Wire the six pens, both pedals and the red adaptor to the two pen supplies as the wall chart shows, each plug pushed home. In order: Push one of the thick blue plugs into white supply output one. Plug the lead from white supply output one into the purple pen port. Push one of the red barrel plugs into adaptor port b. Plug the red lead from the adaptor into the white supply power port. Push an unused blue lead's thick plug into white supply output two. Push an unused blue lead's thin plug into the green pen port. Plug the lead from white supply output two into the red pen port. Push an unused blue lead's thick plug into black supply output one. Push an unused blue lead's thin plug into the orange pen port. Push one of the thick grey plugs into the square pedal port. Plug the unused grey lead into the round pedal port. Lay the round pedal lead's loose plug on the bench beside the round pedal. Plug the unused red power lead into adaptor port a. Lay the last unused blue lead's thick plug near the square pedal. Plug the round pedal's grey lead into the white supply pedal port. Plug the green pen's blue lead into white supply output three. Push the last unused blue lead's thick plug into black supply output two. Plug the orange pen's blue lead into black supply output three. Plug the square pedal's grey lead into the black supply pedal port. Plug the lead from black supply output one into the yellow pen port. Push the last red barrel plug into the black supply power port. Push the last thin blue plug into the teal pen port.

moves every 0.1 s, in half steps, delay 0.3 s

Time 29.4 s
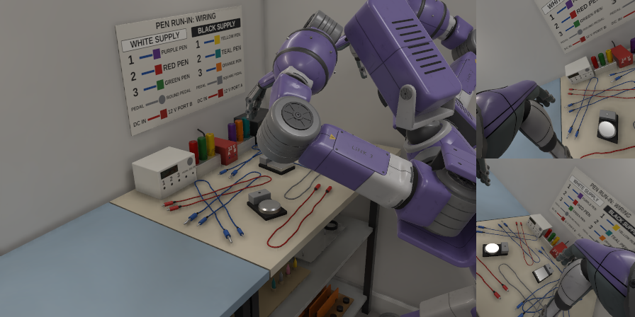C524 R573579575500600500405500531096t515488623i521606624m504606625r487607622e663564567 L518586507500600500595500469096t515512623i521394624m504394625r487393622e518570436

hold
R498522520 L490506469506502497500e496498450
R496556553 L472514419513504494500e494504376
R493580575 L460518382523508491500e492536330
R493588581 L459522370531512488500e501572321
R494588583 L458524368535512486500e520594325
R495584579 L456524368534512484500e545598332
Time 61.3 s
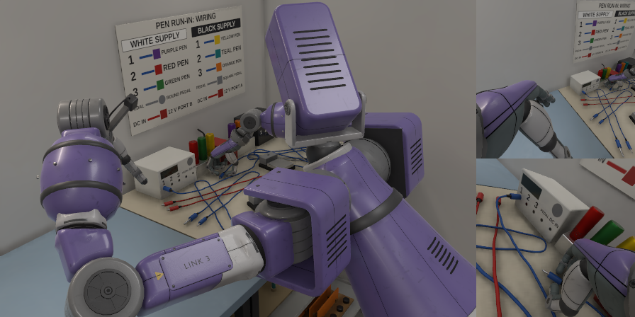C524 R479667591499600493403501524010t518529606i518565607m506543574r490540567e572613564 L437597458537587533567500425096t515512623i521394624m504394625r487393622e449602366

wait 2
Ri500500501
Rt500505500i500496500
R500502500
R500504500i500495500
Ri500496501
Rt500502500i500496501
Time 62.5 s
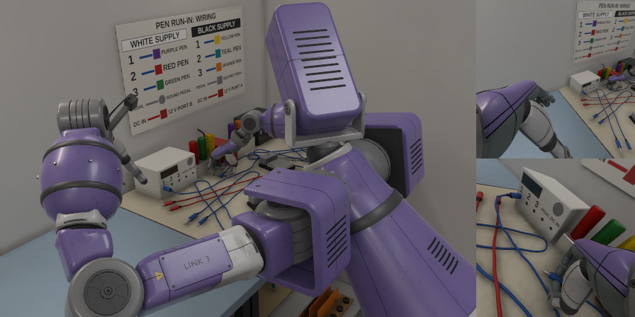C524 R479667591499600493403500524001t517534606i518558608m506543574r490540567e572613564 L437597458537587533567500425096t515512623i521394624m504394625r487393622e449602366

Rt502516490i503485490m500500497r500500497
Rt503521486i504481486m500500497r500500497
R500504500t503520487i504482487m500500497r500500497
Rt503520488i504481487m500500497r500500497
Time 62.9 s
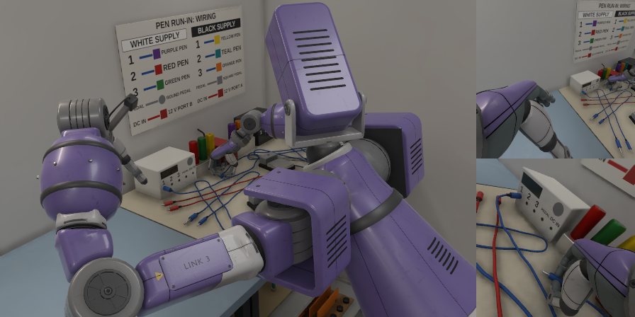C524 R479667591499600493403500524000t518536605i519555607m506543572r490540565e572613564 L437597458537587533567500425096t515512623i521394624m504394625r487393622e449602366

Rm500500497r500500497
Rm500500497r500501497
hold
Rm500500497r500501497
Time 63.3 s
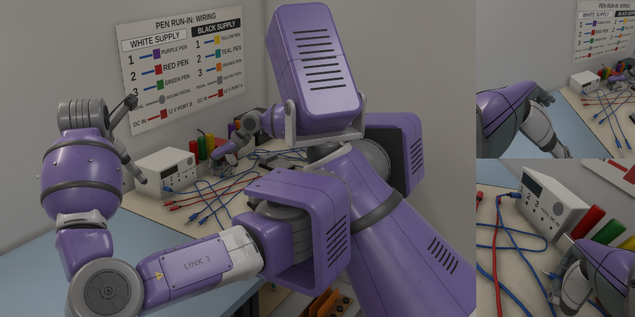C524 R479667591499600493403500524000t518537605i519555607m506543569r490540561e572613564 L438597458537587533567500425096t515512623i521394624m504394625r487393622e449602366

hold
Rm500500497r500501498
hold
hold
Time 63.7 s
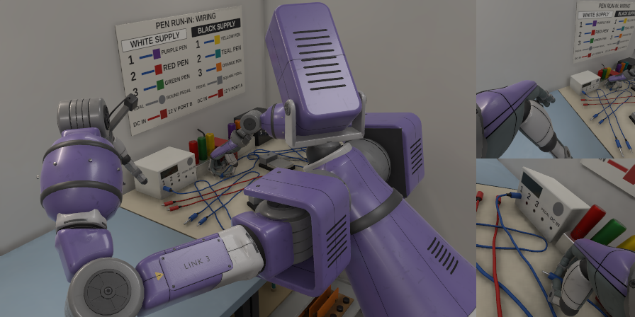C524 R479667591499600493403500524000t518537605i519555607m506543565r490541557e572613564 L437597458537587533567500425096t515512623i521394624m504394625r487393622e449602366

R500494500m500501499r500501499
R502482500
R500462500
R502450500506498499500
R518438502518492498500
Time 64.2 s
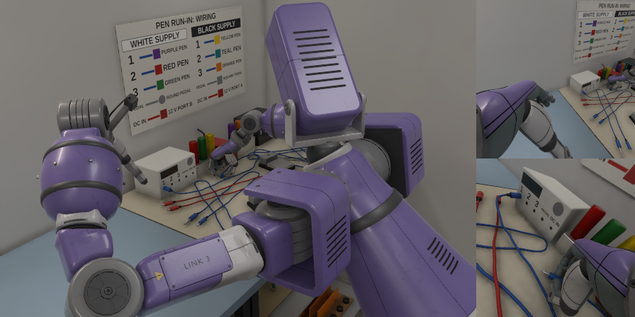C524 R479667591499600493403501524000t517537605i519555607m506544563r490543556e573613564 L437597458537587533567500425096t515512623i521394624m504394625r487393622e449602366

R539432504532486494500
R553432506539484493500
R555442508544482495500
R552450512544482495500
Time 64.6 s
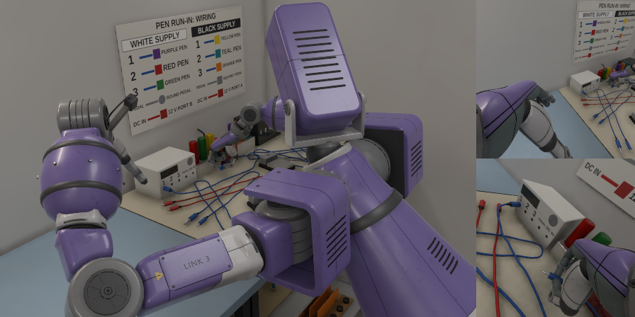C524 R481656591500600501402500520000t517537605i519555607m506544563r490543556e577608564 L437597459537587533567500425096t515512623i521394624m504394625r487393622e449602366

R546452517546482497500
R537454524544482499500e545486491
R530456531544482499500e541488489
R520458536544482501500
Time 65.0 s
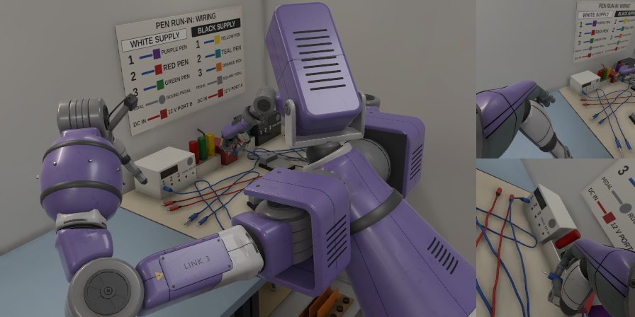C524 R492644595501595532400499507000t517537605i519555607m506544563r490543556e589604563 L437597458537587533567500425096t515512623i521394624m504394625r487393622e449602366

R511462541545482503500
R505466546545482505500
R499468546545482507500
R494470551545482507500
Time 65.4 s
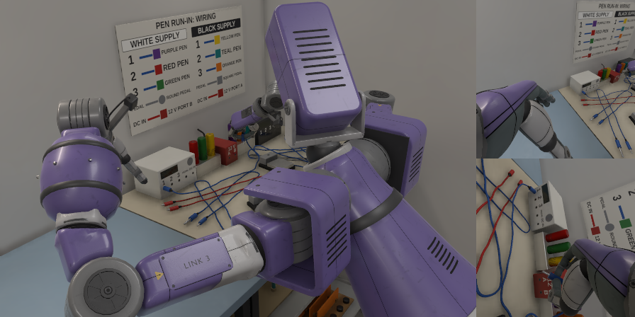C524 R498634602494579561400498494000t517537605i519555607m506544563r490543556e597603561 L437597458537587533567500425096t515512623i521394624m504394625r487393622e449602366

R486472552543482509500
R482474556544482511500
R481476561544482513500
R480480567544482515500
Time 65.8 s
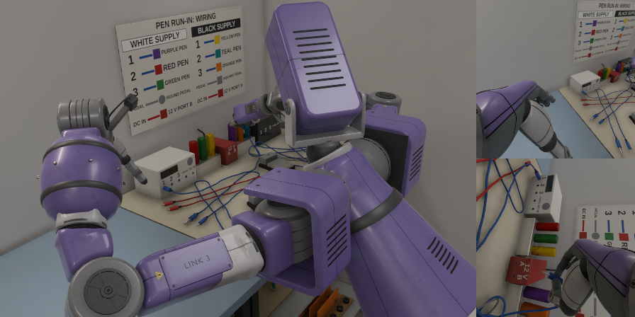C524 R496626613482556581402497480000t517537605i519555607m506544563r490543556e599604560 L437597458537587533567500425096t515512623i521394624m504394625r487393622e449602366

R476486573544482515500
R474500570536486514500
R475516563527488511500
R483528546517492506500
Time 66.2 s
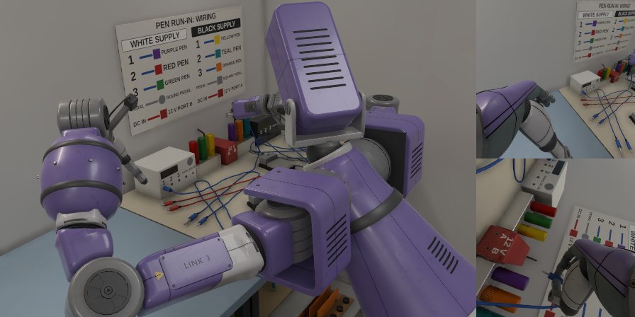C524 R491620627466526591406496466000t517537605i519555607m506544563r490543556e596607561 L437597458537587533567500425096t515512623i521394624m504394625r487393622e449602366

R491530527
R495520511
R498506502
hold
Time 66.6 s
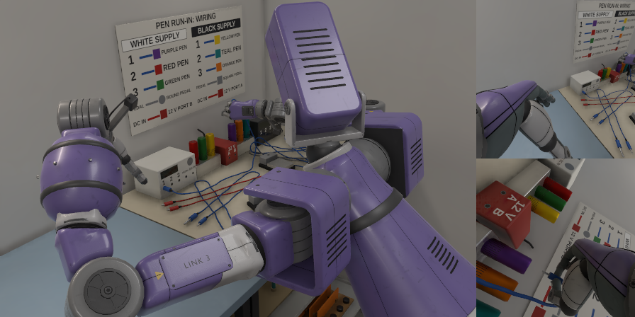C524 R487623638459508591409497459000t517537605i519555608m506544563r490543556e588611563 L437597459537587533567500425096t515512623i521394624m504394625r487393622e449602366

hold
R500504500
R500510500
R500512498
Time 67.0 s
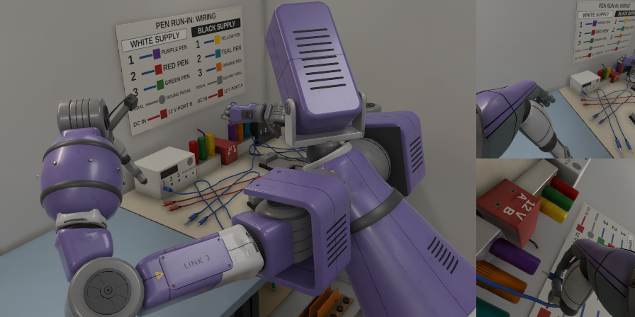C524 R486625639459508591409497459000t517537605i519555608m506544563r490543556e588612563 L437597458537587533567500425096t515512623i521394624m504394625r487393622e449602366

R500512498
R500512500
R500510500
R498506500
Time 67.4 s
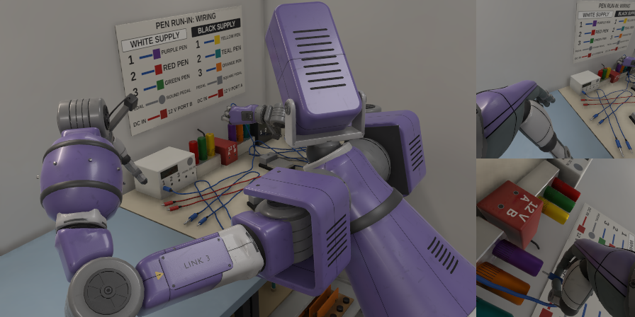C524 R486627639459508591409497459000t517537605i519555608m506544563r490543556e588614563 L437597459537587533567500425096t515512623i521394624m504394625r487393622e449602366

hold
hold
hold
hold
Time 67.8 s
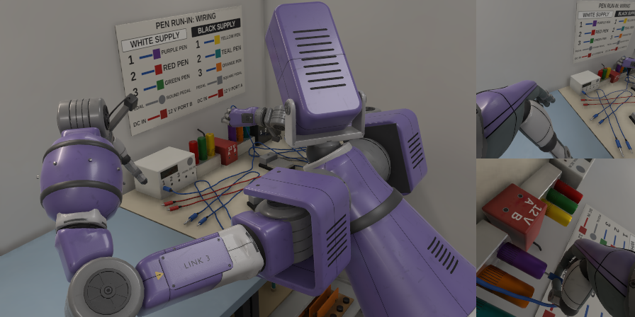C524 R486628639459508591409497459000t517537605i519556608m506544563r490543556e588615562 L437597458537587533567500425096t515512623i521394624m504394625r487393622e449602366

R500504500
hold
R500508500
R500512502
R500516502
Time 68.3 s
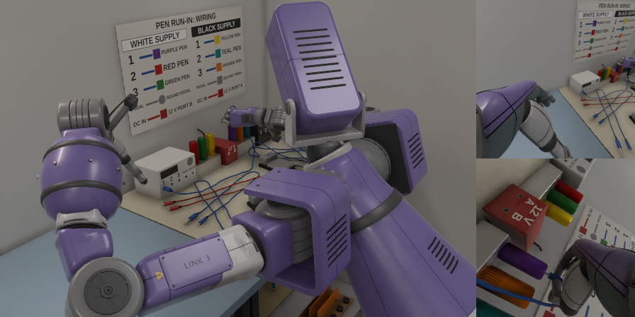C524 R486629639459508591409497459000t517537605i519556608m506544563r490543556e588615562 L437597458537587533567500425096t515512623i521394624m504394625r487393622e449602366

R500516502
R500518502
R500522502
R500524502
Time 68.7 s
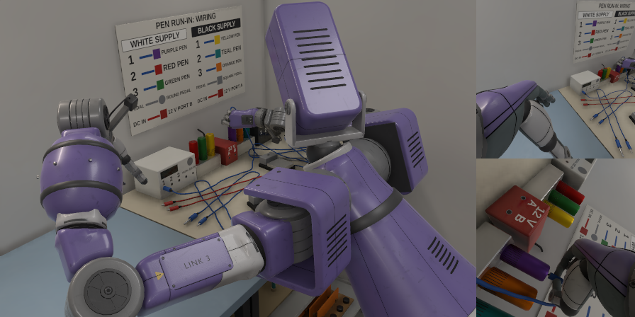C524 R486630639459508591409497459000t516537605i519556608m506544563r490543556e587616562 L437597458537587533567500425096t515512623i521394624m504394625r487393622e449602366

R500528502
hold
hold
R500510502t504515491i503484489
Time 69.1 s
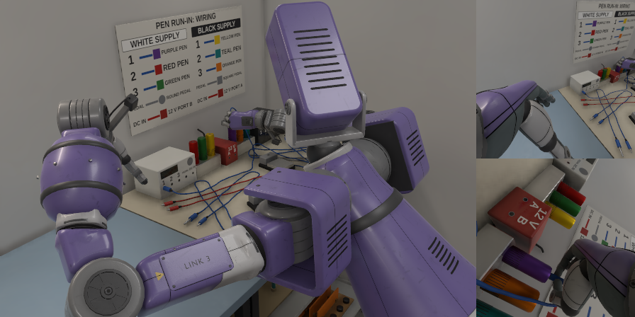C524 R486632639459508591409496459000t515537605i519556608m506544563r490543556e587618562 L438597458537587533567500425096t515512623i521394624m504394625r487393622e449602366

R502504500t501505498i501494497
R502502500t500499500i499500500
Rt500499500i500501500
R502500500t500498499i500502499
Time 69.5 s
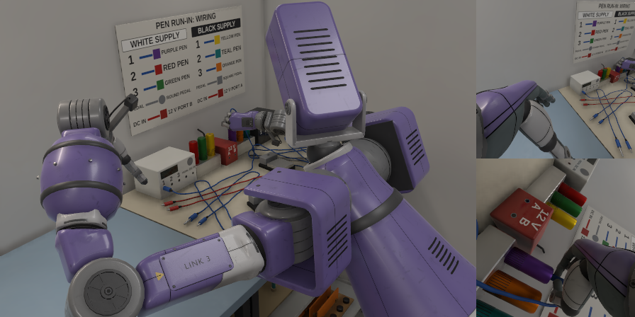C524 R486632639459508591409496459000t516537605i519556608m506544563r490543556e588617562 L438597458537587533567500425096t515512623i521394624m504394625r487393622e449602366

R502500498t500498500i500502499
R505502489t500494500i499506499m500500502r500499502
R508502481t501490502i499511500m500499506r500499505
R513480470496504498500t500486501i498515500m500498507r500497506
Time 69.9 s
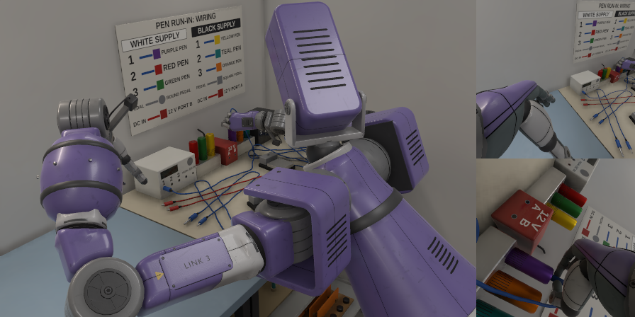C524 R487632638459508591409497459001t515535605i518558608m506544563r490543556e588617562 L437597458537587533567500425096t515512623i521394624m504394625r487393622e449602366

R515456460487508495500t499486504i497516503m500499507r500498506
R514440446473514491500t498484511i498517511m500500505r500499505
R508440435460522489500t500485516i499515517m500501504
R506452427454526487500t501489513r500500502
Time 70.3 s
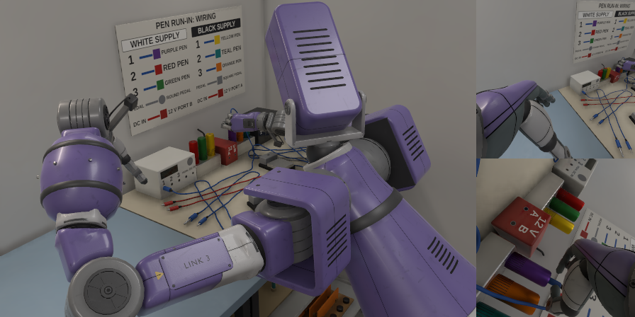C524 R489630634461511591408497461020t515522607i517572608m506543569r490541561e594618561 L437597459537587533567500425096t515512623i521394624m504394625r487393622e449602366

R501468423450526488500t502495507i500504506e485472508
R499480426448526490500
R500484432449526492500t500499501
R499488436451526494500
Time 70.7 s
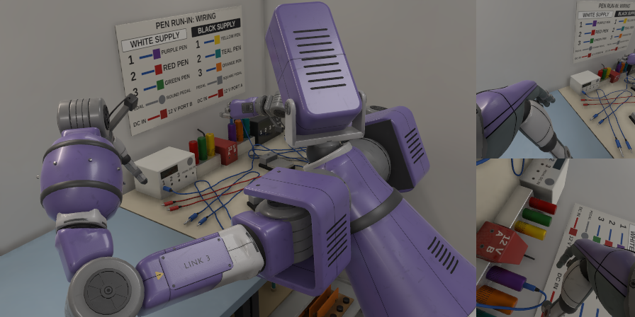C524 R491620620476538589403495476047t515505623i515590625m506544574r490540565e595612561 L437597458537587533567500425096t515512623i521394624m504394625r487393622e449602366

R497490436449526496500
R497492438449526498500
R497494442450526502500
R495494442448526504500
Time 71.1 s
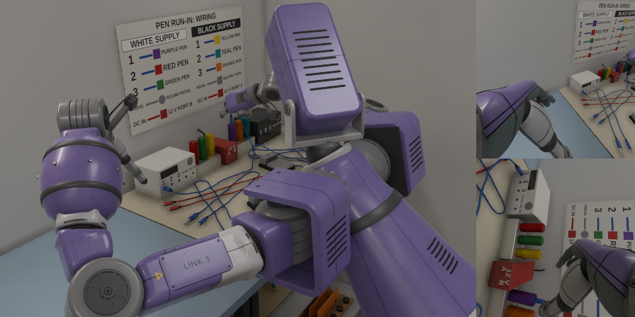C524 R492618605494569573400496496048t515504625i515590626m506544574r490540565e586609563 L437597459537587533567500425096t515512623i521394624m504394625r487393622e449602367

R495494442448526506500
R495496442449526508500
R495496442451526510500
R493496440451526514500
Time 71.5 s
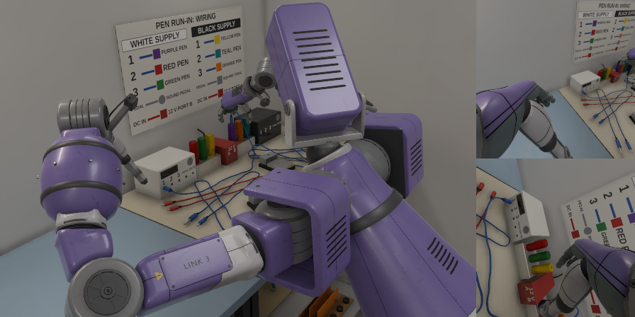C524 R492617591504590543401496516048t515504625i515590626m506544574r490540565e579607564 L437597458537587533567500425096t515512623i521394624m504394625r487393622e449602367

R491496441453526516500e502500500
R491498437454526517500
R490498435454526519500
R489500427454526523500
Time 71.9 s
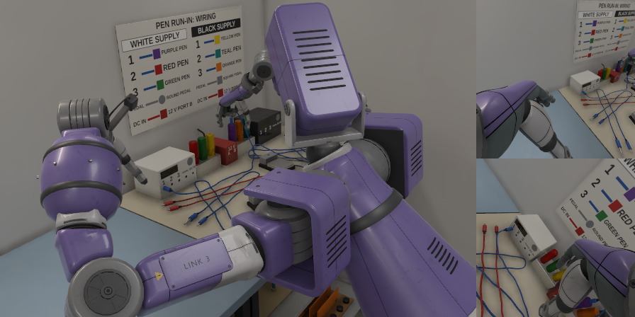C524 R490617577500600508407497536048t515504625i515590626m506544574r490540565e577607564 L437597458537587533567500425096t515512623i521394624m504394625r487393622e449602367

R487500421457524525500
R487500425464520522500
R486500429472516517500
R487500443483510510500
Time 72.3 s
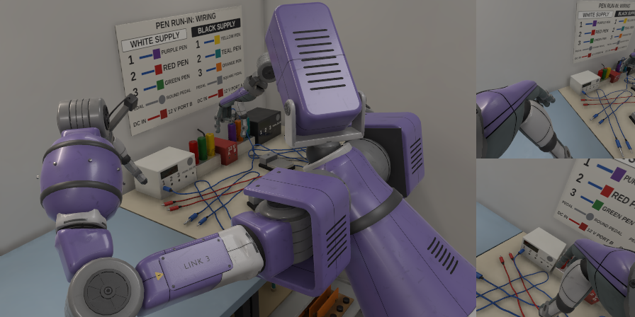C524 R488616562485596478415499553048t515504625i515590626m506544574r490540565e581610564 L437597459537587533567500425096t515512623i521394624m504394625r487393622e449602366

R491498457
R495500476
R497500492
hold
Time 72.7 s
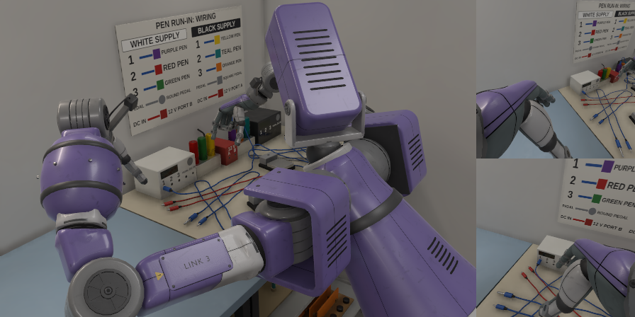C524 R484616548472589464421500561048t515504625i515590626m506544574r490540565e582612564 L437597458537587533567500425096t515512623i521394624m504394625r487393622e449602366

R500500500
R496506498502500498500
R467538494507508493500
R434576486515516488500
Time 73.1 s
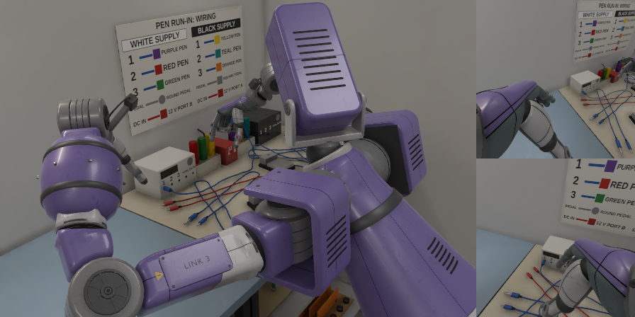C524 R484616546472589464421500561048t515504625i515590626m506544574r490540565e581612564 L437597459537587533567500425096t515512623i521394624m504394625r487393622e449602366

R419598479522524479500e397520496
R419602477525530475500e380516486
R423596479525530475500e374516474
R427594480523528475500e379520464
